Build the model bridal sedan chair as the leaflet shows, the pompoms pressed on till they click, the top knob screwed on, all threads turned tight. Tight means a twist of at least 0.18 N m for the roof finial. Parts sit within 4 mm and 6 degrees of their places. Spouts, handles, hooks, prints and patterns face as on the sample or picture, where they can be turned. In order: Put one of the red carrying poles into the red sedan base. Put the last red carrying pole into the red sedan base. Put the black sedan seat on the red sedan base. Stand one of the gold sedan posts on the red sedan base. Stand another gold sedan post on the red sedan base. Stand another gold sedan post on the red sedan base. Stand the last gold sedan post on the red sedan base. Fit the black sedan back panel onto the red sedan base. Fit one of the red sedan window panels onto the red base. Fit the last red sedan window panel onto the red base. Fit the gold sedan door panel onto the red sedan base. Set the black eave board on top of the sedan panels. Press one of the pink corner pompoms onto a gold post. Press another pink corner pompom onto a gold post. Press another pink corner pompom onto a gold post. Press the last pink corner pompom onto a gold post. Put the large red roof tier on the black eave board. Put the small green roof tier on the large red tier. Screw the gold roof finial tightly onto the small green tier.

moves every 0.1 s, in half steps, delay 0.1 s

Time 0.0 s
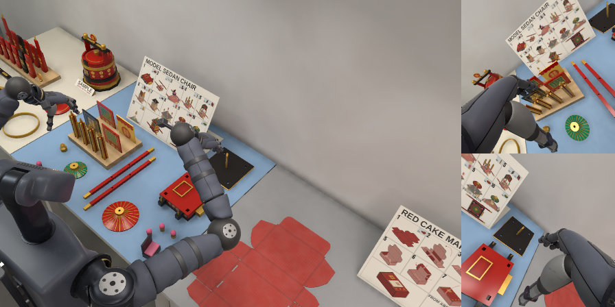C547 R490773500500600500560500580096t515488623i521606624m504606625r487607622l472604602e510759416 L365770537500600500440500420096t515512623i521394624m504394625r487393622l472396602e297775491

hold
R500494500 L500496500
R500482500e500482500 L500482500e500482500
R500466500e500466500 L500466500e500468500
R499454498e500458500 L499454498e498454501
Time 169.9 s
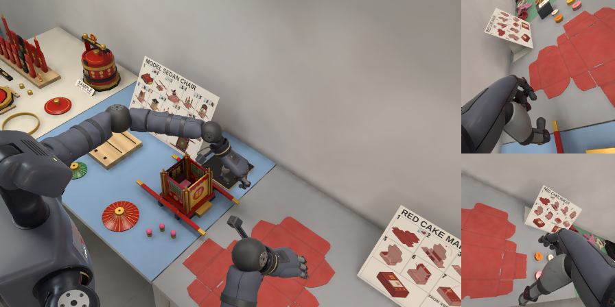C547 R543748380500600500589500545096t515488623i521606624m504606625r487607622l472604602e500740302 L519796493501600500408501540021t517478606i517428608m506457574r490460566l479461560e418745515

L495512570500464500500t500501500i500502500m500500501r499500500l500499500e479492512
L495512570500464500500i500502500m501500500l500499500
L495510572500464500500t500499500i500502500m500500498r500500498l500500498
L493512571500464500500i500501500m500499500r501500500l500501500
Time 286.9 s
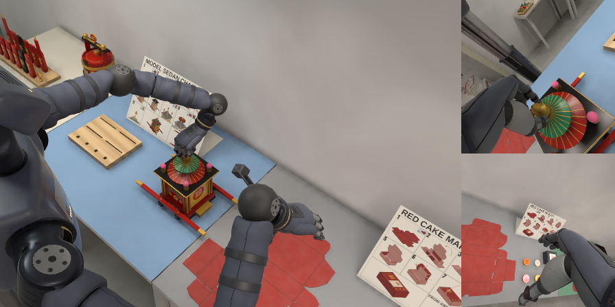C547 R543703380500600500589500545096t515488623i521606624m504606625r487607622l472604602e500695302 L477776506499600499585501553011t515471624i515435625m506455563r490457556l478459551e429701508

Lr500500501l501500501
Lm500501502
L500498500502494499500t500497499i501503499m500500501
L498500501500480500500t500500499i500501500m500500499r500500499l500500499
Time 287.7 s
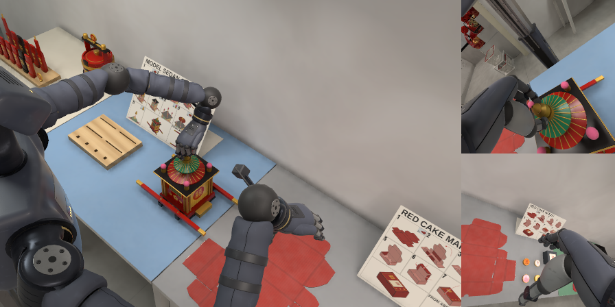C547 R543703380500600500589500545096t515488623i521606624m504606625r487607622l472604602e500695302 L477776506499600500544500590017t514475624i515431626m506455563r490457556l478459551e420702514

L498500501499390498500t500501500m500500502r500501502l500501501
L498500501499390498500t501501500m500501506r500503503l501503503e400490545
L500498500501392498500m500502507r500501506l501501505
L499498498501392498500m500502504r500500505l501500503
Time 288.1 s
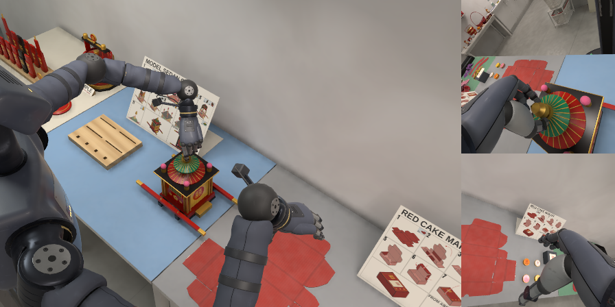C547 R543703380500600500589500545096t515488623i521606624m504606625r487607622l472604602e500695302 L477776507499600500464499593017t515476624i515430626m506457568r490460560l479461554e399701523

L499500498499400498500m500501503r500500504l500500502e421476520
L499500498499418498500m500500502r500501503l500500502e452460514
L500500500499432498500m500500502r500500502e476450509
L500500500500438500500m500500502r500500502l500500502e489448505
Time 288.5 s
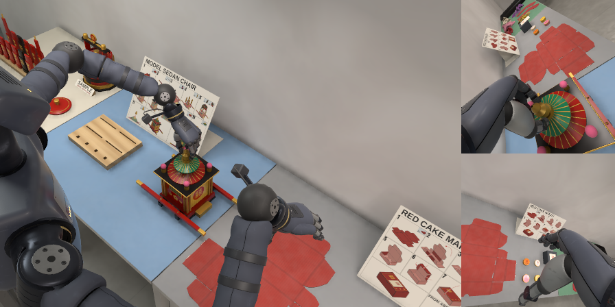C547 R542703380500600500589500545096t515488623i521606624m504606625r487607622l472604602e500695302 L477776507500600500415500552017t515476624i515430626m506458571r490460565l478461557e387693526

L499500498500448500500
L499500498499458498500m500499502l500500502e507462502
L499500498500462500500l501500501
L499498498500462500500l501500501
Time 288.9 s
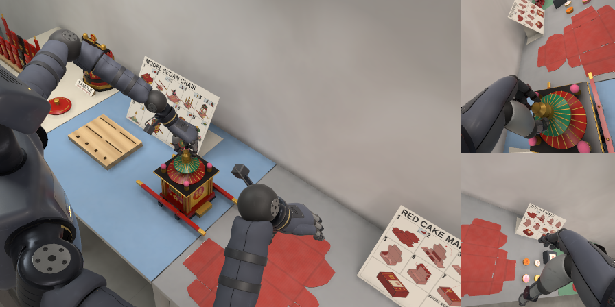C547 R543703380500600500589500545096t515488623i521606624m504606625r487607622l472604602e500695302 L476776506500600500402500520017t515476624i515430626m506457573r490460566l478461559e388684526

L499500498500462500500m500499501
L500500500500454500500
L501500502500440500500
L501500502500430500500m500499501e506530498
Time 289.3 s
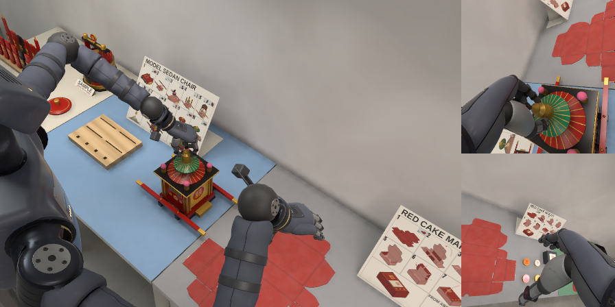C547 R543703380500600500589500545096t515488623i521606624m504606625r487607622l472604602e500695302 L476776506500600500401500485017t515476624i515430626m507457574r490460566l479461559e385690527

L502498501502420499500
L504498501502406499500
L502500499502396499500e567528485
L500500500502392499500
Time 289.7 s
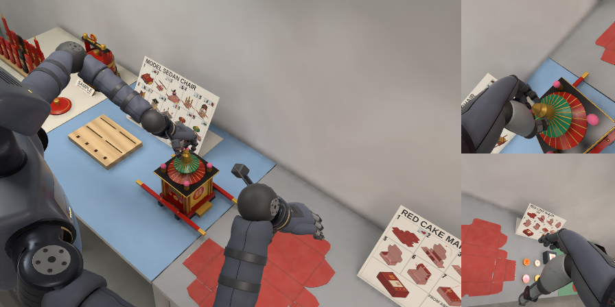C547 R543703380500600500589500545096t515488623i521606624m504606625r487607622l472604602e500695302 L476776506500600500433500425018t515476624i515430626m507456574r490460566l479461559e394697525

L502500499500390500500e587526471
L499502498500390500500
L499500498501390502500
L499502498499390502500e570530460
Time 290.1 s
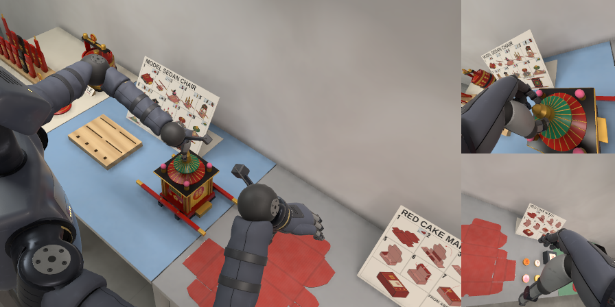C547 R543703380500600500589500545096t515488623i521606624m504606625r487607622l472604602e500695302 L477776507501600501510501400018t515476624i515430626m507456574r490460566l479461559e412704518

L499502498501412502500
L499500498501456502500
hold
hold
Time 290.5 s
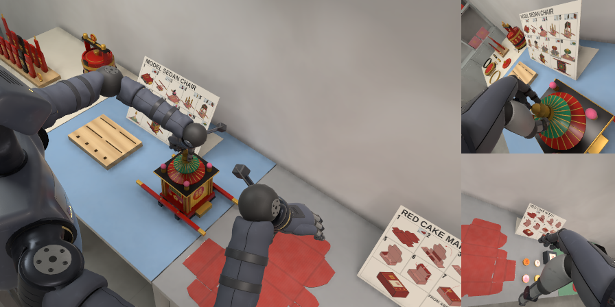C547 R543703380500600500589500545096t515488623i521606624m504606625r487607622l472604602e500695302 L477776506500600501548501412018t515476624i515430626m507456574r490460566l479461559e419707513

L498500501500500500500
hold
hold
L501500498500504500500t500495500i500506500
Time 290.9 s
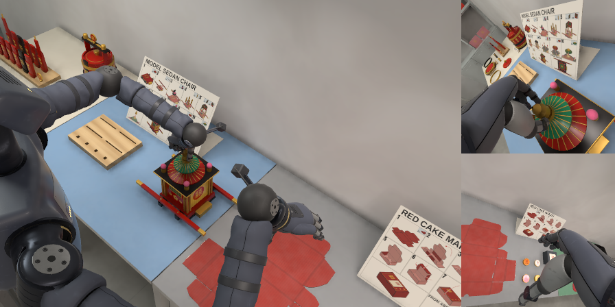C547 R543703380500600500589500545096t515488623i521606624m504606625r487607622l472604602e500695302 L477776506500600501549501413018t515476624i515430626m507456574r490460566l479461559e419707513

L501500498500506500500
L500500500500508500500t500495500i501506500
L500500500500516500500t500499500i500503499
L500500500500552500500t500495499i501508498m500500499r500500499l500500499
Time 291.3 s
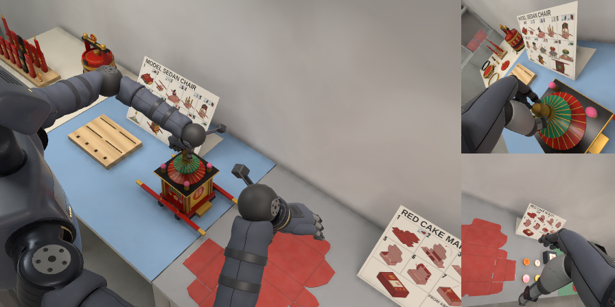C547 R543703380500600500589500545096t515488623i521606624m504606625r487607622l472604602e500695302 L477776506500600501542501409013t515472625i515434626m507456574r490460566l479461559e418706514

L500500500498588501500t501489497i502513496m500500497r500500497l500500497
L498498501498606501500t501486496i503515496e432464540
L498500501500610500500m500500497r500500497l501500497
L500500500500610500500t500486496i502515496m500500497r500500497
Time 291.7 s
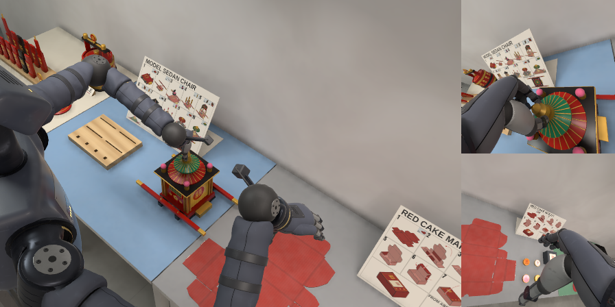C547 R543703380500600500589500545096t515488623i521606624m504606625r487607622l472604602e500695302 L477776506500600501469501405011t516471624i516436626m507456571r490460563l479461556e404700521

L500498500500610500500m500500497r500500497l501499498e414468528
L500500500498610499500m500500497r500500497l500500498
L500500500498606501500e433468515
L498500501498590501500m500500497r500499497l500500498e463462508
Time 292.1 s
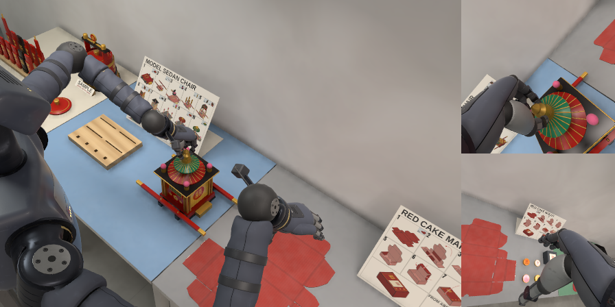C547 R543703380500600500589500545096t515488623i521606624m504606625r487607622l472604602e500695302 L477776506499600501409500459011t516471624i515436626m507456568r490460559l479460554e388693526

L500500500498572499500
L500500500498564501500m500500497l500499498e505458503
L500500500500556500500
L501500502500544500500m500499498r499499499l500499499
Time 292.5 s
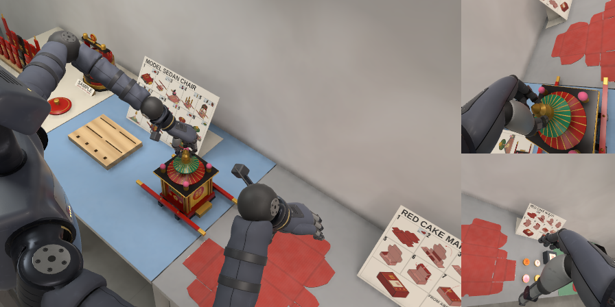C547 R543703380500600500589500545096t515488623i521606624m504606625r487607622l472604602e500695302 L477776506500600500400500507011t515471624i515436626m507456564r490459557l478459551e388685526

L501498502500536500500e522476496
L501498502500534500500
L500500500500534500500r500498499l500499500
Re500502500 L499498498500534500500e482544503
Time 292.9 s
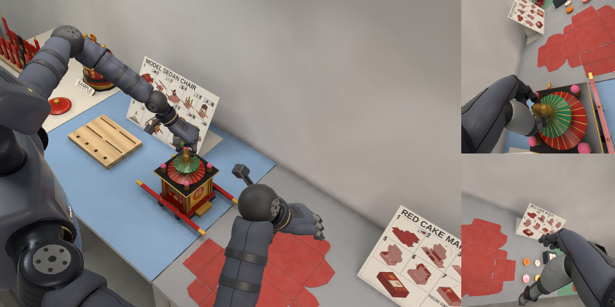C547 R543703380500600500589500545096t515488623i521606624m504606625r487607622l472604602e500695302 L477776506500600500406500533011t515471624i515436626m507455563r490458556l478459551e390684526

L499498498500538500500
L500500500500554500500e495558497
L500498500500570500500e510564493
L499498498498582501500
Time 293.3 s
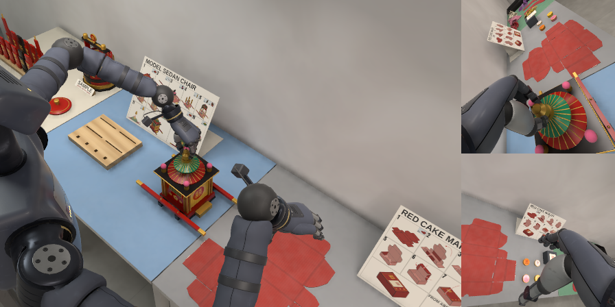C547 R542703380500600500589500545096t515488623i521606624m504606625r487607622l472604602e500695302 L477776506500600500426500567011t515471624i515436626m507455563r490457556l478458551e389696526

L502500499500596500500
L502500499500606500500e592518474
L499498498500610500500
L499498498500612500500
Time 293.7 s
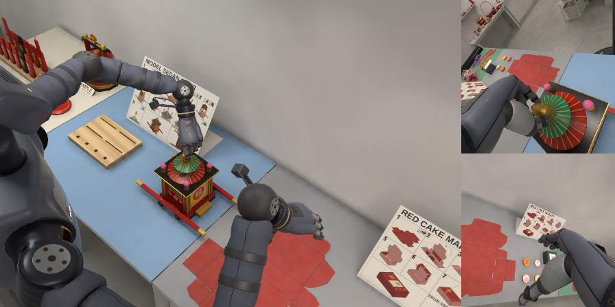C547 R543703380500600500589500545096t515488623i521606624m504606625r487607622l472604602e500695302 L477776506500600499493501600011t515471624i515436626m507455563r490457556l478458551e406702520

L500498500502612501500e600502451
L500498500502612501500e596488448
L500498500502612501500
L501498502502598501500
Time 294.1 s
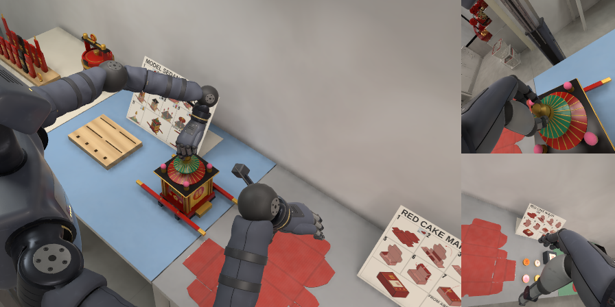C547 R543703380500600500589500545096t515488623i521606624m504606625r487607622l472604602e500695302 L477776506500600499569501572012t516472624i515436626m507455563r490457556l478458551e426701510

L501498502504556501500
hold
hold
hold
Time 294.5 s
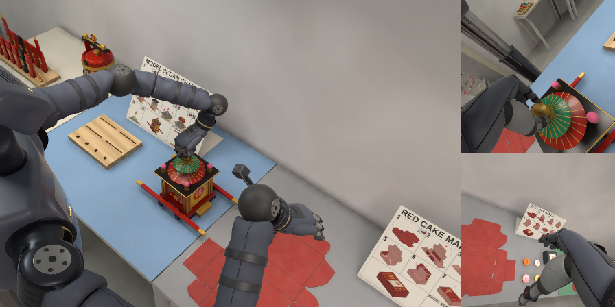C547 R543703380500600500589500545096t515488623i521606624m504606625r487607622l472604602e500695302 L477776506499600500585501553012t516472624i515436626m507455563r490457556l478458551e429701508

hold
L502498499500500500500
L500496500
Le502490501
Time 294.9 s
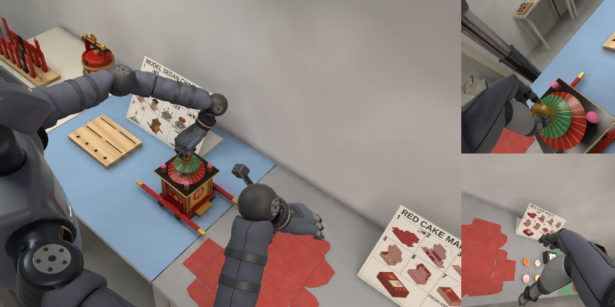C547 R543703380500600500589500545096t515488623i521606624m504606625r487607622l472604602e500695302 L477776506499600500585501553012t516472624i515436626m507455563r490457556l478458551e429701508

hold
hold
hold
L499498498500488500500i502513496
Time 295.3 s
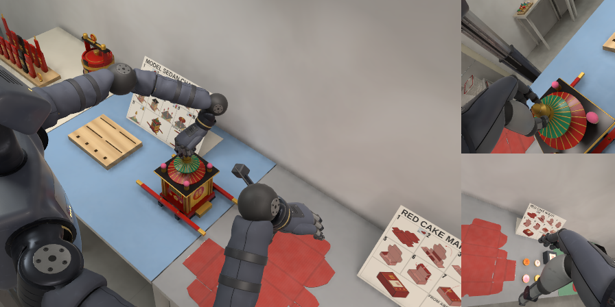C547 R543703380500600500589500545096t515488623i521606624m504606625r487607622l472604602e500695302 L477776506499600500585501553012t516471624i515436626m507455563r490457556l478458551e429700508

L499498498500468500500t500494499i501506499
L498498501502436499500t500501500i500499500
L499498502502408499500t501502500i500498500
L499500502499394498500t501503500i499497500e428500547
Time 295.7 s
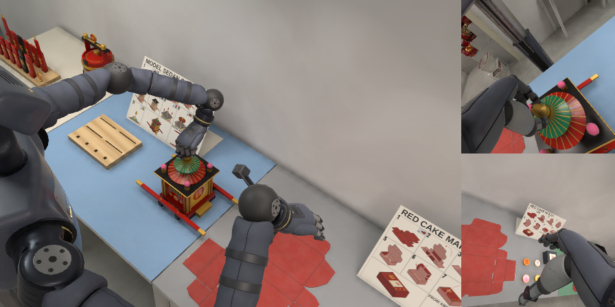C547 R543703380500600500589500545096t515488623i521606624m504606625r487607622l472604602e500695302 L477776506499600501553500585015t514473625i515434626m507455563r490457556l478458551e422702513

L498500501499392498500t501503500i500497500
L498500501499390498500t501503500
L498500501499390498500t500501500i500498500m500501502r500501502l500501501e395490542
L499498498499392498500m500501505r500502504l501502503
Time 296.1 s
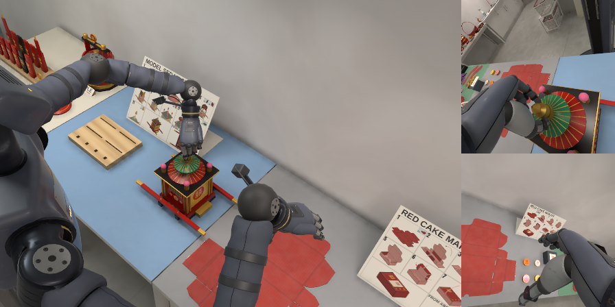C547 R543703380500600500589500545096t515488623i521606624m504606625r487607622l472604602e500695302 L477776507499600500473500596019t515476625i515431626m507455564r490457556l478458551e402700522

L499500498499396498500m499500506r500503505l501502506e413474524
L498500499499412498500i500501500m499500506r500501506l500500504
L499500498501428498500i500501499m500500502l500500502e463464510
L500502500502438499500m500500502r500500504l500500502
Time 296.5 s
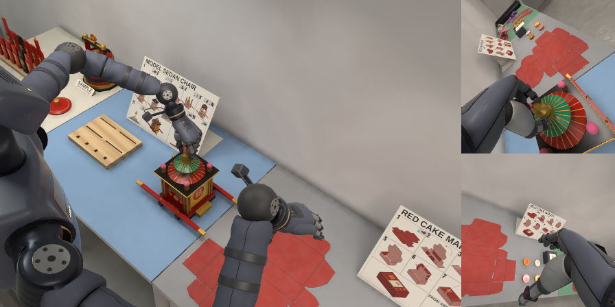C547 R542703380500600500589500545096t515488623i521606624m504606625r487607622l472604602e500695302 L477776506500600500419500558019t515476625i515430626m506456570r490459563l478460556e388694526

L500500500500444500500m500500502r500500502
L499500498500452500500r500500502e501464502
L499500498500460500500m500500502l501500501e509462502
L499498498500462500500m500500502
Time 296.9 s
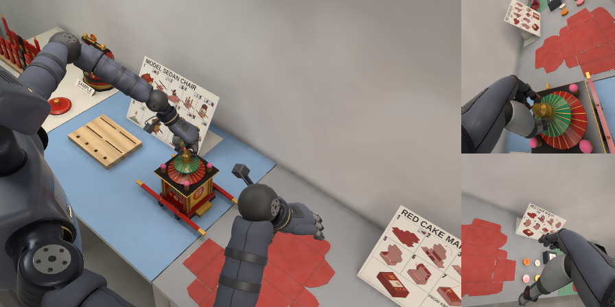C547 R543703380500600500589500545096t515488623i521606624m504606625r487607622l472604602e500695302 L477776506500600500403500525018t515476625i515430625m506456572r490459566l478460558e388686526

L499500498500462500500
L500502500500460500500l500501501
L501500502500450500500m500500501
L499500502500438500500e496530499
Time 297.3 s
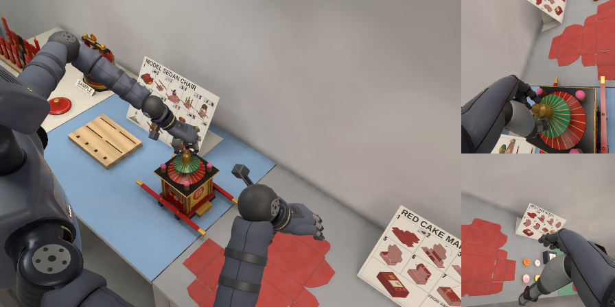C547 R543703380500600500589500545096t515488623i521606624m504606625r487607622l472604602e500695302 L477776506499600500400499493018t515476625i515430625m506456574r490459566l479461559e386689527

L501500502499428498500
L504498499501416498500
L502498499502402499500e555530489
L502500499500394500500
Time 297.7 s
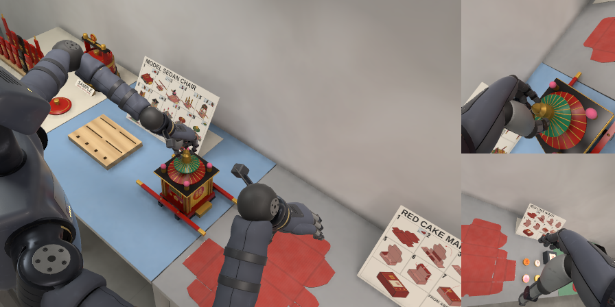C547 R542703380500600500589500545096t515488623i521606624m504606625r487607622l472604602e500695302 L477776506500600500423500436018t515476625i515430625m506456574r490459566l478461559e392696525

L502500499500390500500e585526476
L500502500501390502500
L500500500501390502500
L499502498501390502500e578530459
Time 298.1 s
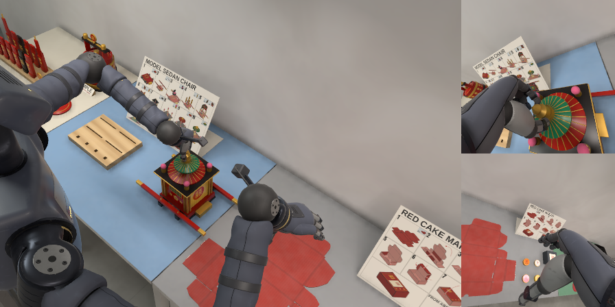C547 R543703380500600500589500545096t515488623i521606624m504606625r487607622l472604602e500695302 L477776507501600500496500400018t515476625i515430625m506456574r490459566l478461559e409703519

L499502498501392502500
L499500496501424502500
hold
L500500500500494500500
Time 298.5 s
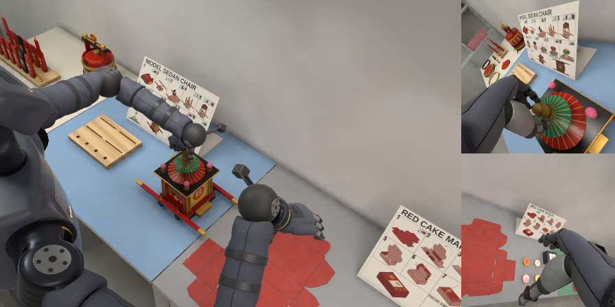C547 R543703380500600500589500545096t515488623i521606624m504606625r487607622l472604602e500695302 L477776506500600501548501412018t515476625i515430625m506456574r490459566l478461559e419707513

hold
L498500501t500498500i500501500
L500500500500504500500t500494500i500504500
L500500500500506500500
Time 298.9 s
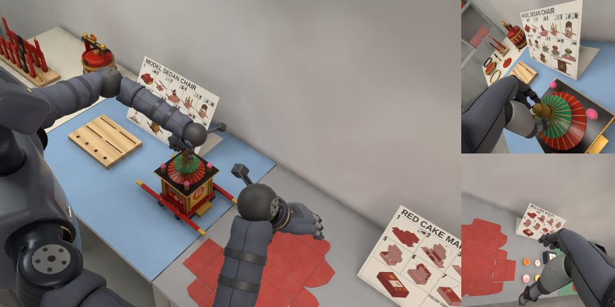C547 R543703380500600500589500545096t515488623i521606624m504606625r487607622l472604602e500695302 L477776506500600501548501412015t515474625i515431625m506456574r490459566l478461559e419707513

L500500500500506500500t500495500i500504500
L498500501500510500500t500496499
L499500502500540500500t500491498i501509498m500500498r500500498l501499498
L499500502498580501500t501486496i503514496m500500497r500500497e457470531
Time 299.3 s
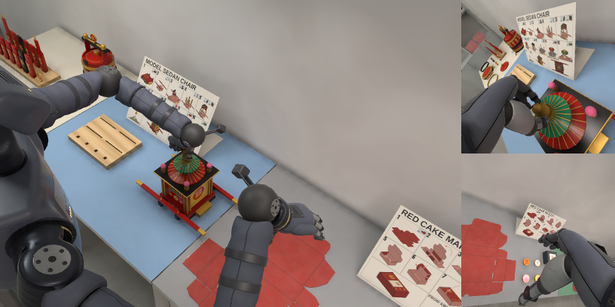C547 R543703380500600500589500545096t515488623i521606624m504606625r487607622l472604602e500695302 L477776506500600501534501406013t516472625i515433626m506456574r490459566l479461559e416706515

L498500501498604501500i502514496m500500497r500500497l501500497
L498500501500610500500t500485496i502514496m500500497r500500497l500500498
L498500501500610500500m500500497r500500497l500500498e417466536
L498500501500610500500m500500497r500500497l500500498
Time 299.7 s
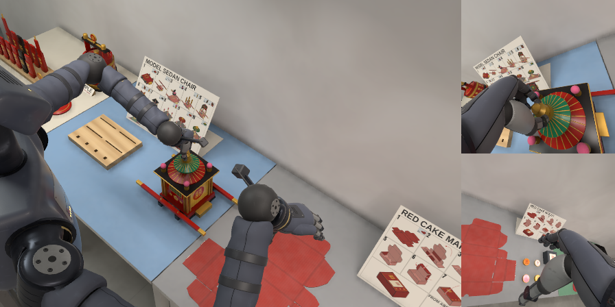C547 R542703380500600500589500545096t515488623i521606624m504606625r487607622l472604602e500695302 L477776506500600500456500410011t517471625i515434625m507456569r490460562l479460556e401699523

L500500500500610500500m500500497r500500497l500499498
L500500500498610501500e428468516
L499500502498598499500m500500497r500499497l500499498e457456510
L499500502498578499500
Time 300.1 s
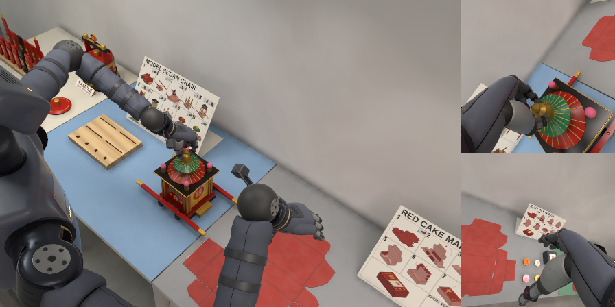C547 R542703380500600500589500545096t515488623i521606624m504606625r487607622l472604602e500695302 L476776506499600500405500469011t517471625i515434625m507456566r490459559l478459553e387691526

L500500500498566501500t498486496m500500497l500499498
L502500499499560498500m500499498r500499499
L501500502499548498500
L501498504500538500500
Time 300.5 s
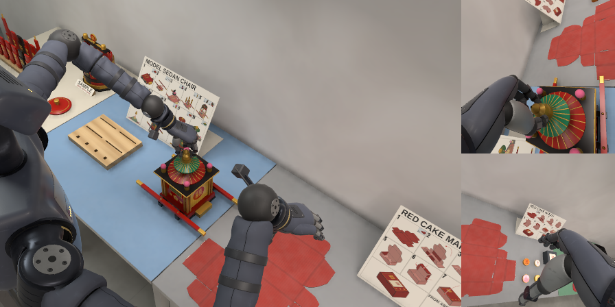C547 R543703380500600500589500545096t515488623i521606624m504606625r487607622l472604602e500695302 L476776506500600500401500513011t516470625i515434625m507455563r490458557l478458551e388684526

L502498501500534500500r499499499e514496498
L502500501500534500500
L498500501500536500500
L498500499500538500500e484546500
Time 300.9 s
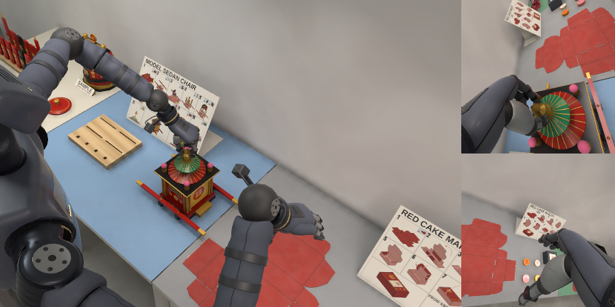C547 R543703380500600500589500545096t515488623i521606624m504606625r487607622l472604602e500695302 L477776506500600500407500538011t516471625i515434625m507455563r490457556l478458551e389686526

L500500500500550500500e491558498
L500500500500566500500e507562494
L501498498500580500500
L502500499500594500500
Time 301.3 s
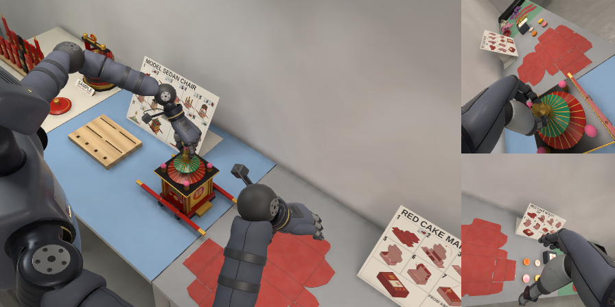C547 R542703380500600500589500545096t515488623i521606624m504606625r487607622l472604602e500695302 L476776506499600500435499576011t516471625i515434625m507455563r490457556l478458551e391698525

L502500499500604500500
L501500498500610500500e601514467
L501500498500612500500
L502498499501612502500
